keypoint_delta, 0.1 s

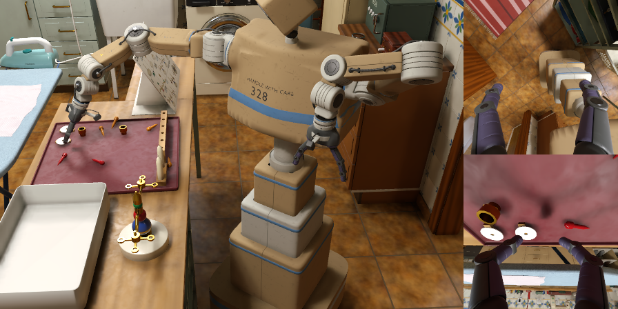R -641 1026 1578, -46 89 0, 1 0 -100, 62, tips 0 -39 146, 0 39 146. L 239 853 1119, 0 100 0, -84 0 54, 126, tips 0 75 146, 0 -74 147. Base. Camera 1894, -1 58 81, 100 1 0

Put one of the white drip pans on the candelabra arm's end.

R480502527498496511489496502t500500500i500500500 L500500500500500500500500500 B500500500
